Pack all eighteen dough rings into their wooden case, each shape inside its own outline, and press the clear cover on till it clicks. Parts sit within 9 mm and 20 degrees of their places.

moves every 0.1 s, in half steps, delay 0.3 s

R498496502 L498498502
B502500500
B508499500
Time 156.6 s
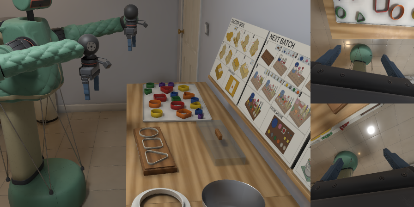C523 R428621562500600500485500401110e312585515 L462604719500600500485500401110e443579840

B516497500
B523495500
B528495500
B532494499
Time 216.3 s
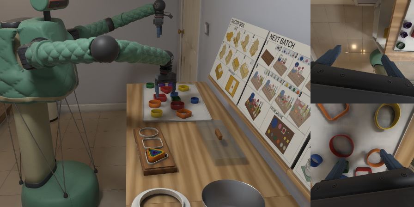C523 R512660664500600499408500461093e444570563 L507604831500600500485500401110e401589888

R508496617500494498500e553508606
R509498613500494500500e549512607
R509498613502494500500e545514609
R508498615502494500500
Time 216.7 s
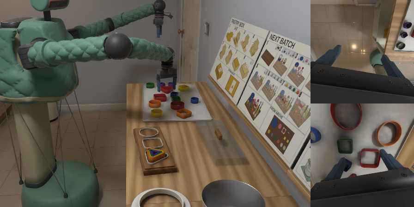C523 R515660688500600499410500457093e455570582 L507603830500600500485500401110e401589888

R509502609500496498500
R509514607500496498500
R507528599502496498500
R504538564502496500500
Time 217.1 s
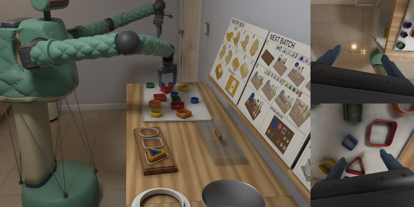C523 R518660715499600499412499453093e465572608 L507604831500600500485500401110e402589888

R500538530
R498526506
R498508498500500498500
hold
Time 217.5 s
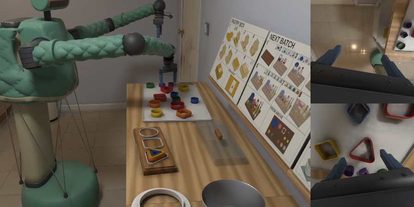C523 R519667733499600499413499451093e469578621 L507604831500600500485500401110e402589888

hold
R498506498
R498514494
R498522494
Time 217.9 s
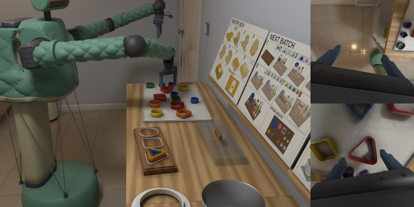C523 R519669733500600500413500451093e469579622 L506603830500600500485500401110e402589888

R498522496
R498518498
R498510498
hold
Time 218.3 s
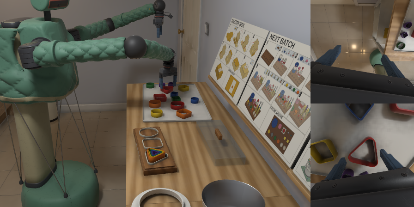C523 R520673733500600500413500451093e470581622 L507604831500600500485500401110e402589888

hold
R496496500500500500478
hold
R498496498
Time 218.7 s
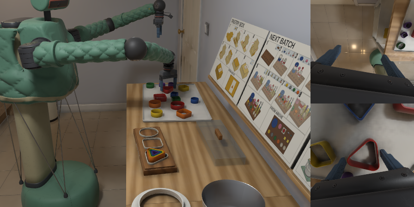C523 R520675733500600499413500451093e470582622 L507604831500600500485500401110e402589888

hold
R498494498
R498476500
R496454496e498482504
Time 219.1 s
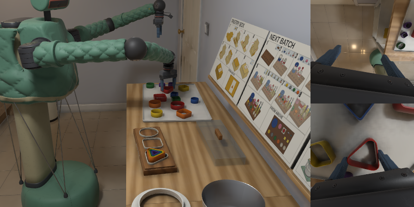C523 R520675733500600499413499451079e470582622 L507604831500600500485500401110e402589888

R495426478500502500500e493462487
R493414455
R491428423500504500500
R489456397502504500500
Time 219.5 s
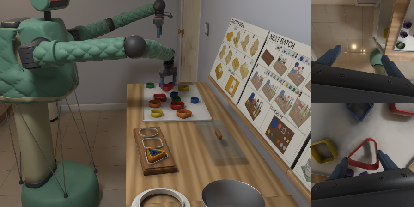C523 R519667731500600499413500451079e469576620 L507604831500600500485500401110e402589888

R488480381500506500500
R488490381500506500500
R486496383500506502500e469500416
R486498383500506502500e465498418
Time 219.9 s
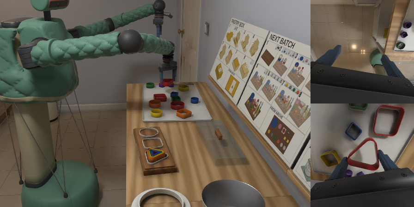C523 R518657715500600500412501453079e465571607 L506603830500600500485500401110e402589888

R486496385
R486496381498504500500
R488496381498506500500
R488498381500506500500e455506425
